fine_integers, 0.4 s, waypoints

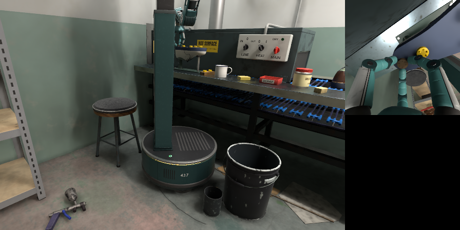R 43 508 884, -1 0 -100, -34 -94 0, 28, tips 0 -23 152, 19 11 151, -19 11 152. Base. Camera -197 -1219 910, 11 93 -35, 99 -11 3
4315,50787,88364,30941,-5399,-91,2824,0,-2283,15160,1919,1108,15146,-1929,1114,15176,0,0,0

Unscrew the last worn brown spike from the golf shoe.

4335,50762,88502,29111,-11579,-4,3184,0,-2292,15156,2068,1207,15197,-2097,1253,15276,34,-1,-3
